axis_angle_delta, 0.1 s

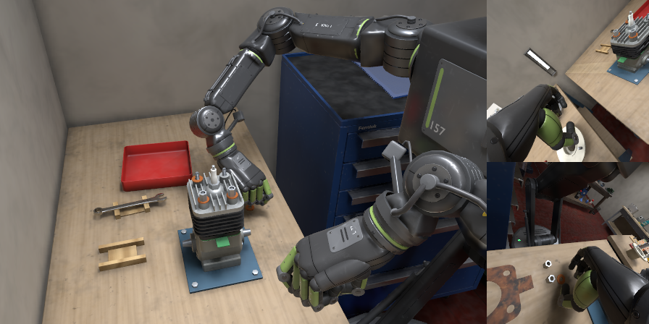R 350 -305 21, 0 0 -100, -56 83 0, 18, tips 17 24 107, 17 70 108, 6 43 74, -10 40 66, -22 39 59. L 435 135 233, 0 0 -100, -92 39 0, 18, tips 17 -23 106, 17 -70 108, 6 -44 74, -10 -40 66, -21 -39 60. Base. Camera 666 440 706, -31 -76 -57, -93 38 0

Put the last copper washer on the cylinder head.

right position: 0.0 0.0 -0.4; rotation: -0.21 -0.43 -0.88 0.1; gripper: 1.8; thumb: 0.0 0.0 0.0; middle: 0.0 0.0 0.0; ring: 0.0 0.0 0.0; little: 0.0 0.0 0.0
left position: 0.0 0.0 0.0; rotation: -1.00 0.04 0.05 0.1; gripper: 1.8; thumb: 0.0 0.1 0.0; index: 0.0 0.0 0.0; middle: 0.0 0.0 0.0; little: 0.0 0.0 0.0
base: 0.0 0.0 0.0
